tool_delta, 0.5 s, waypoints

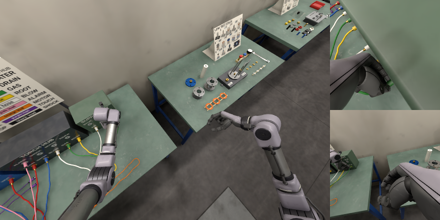R 243 596 197, -63 72 -29, -27 14 95, 23, tips 15 28 124, 22 66 125, 5 66 125, -11 40 66, -27 38 59. L -371 815 319, 32 85 42, 77 -49 40, 4, tips 11 -33 125, 21 -55 126, 5 -50 126, -12 -42 58, -28 -39 53. Base. Head 0 64. Camera 873, 0 90 44, 100 0 0

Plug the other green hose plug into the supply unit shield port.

R501502500500500500501t500499500i501500500m500500500r500500500l500500500 L498501499500499500520t505506499i501489500m500483500r500502508l500502506 B500500500 E500500
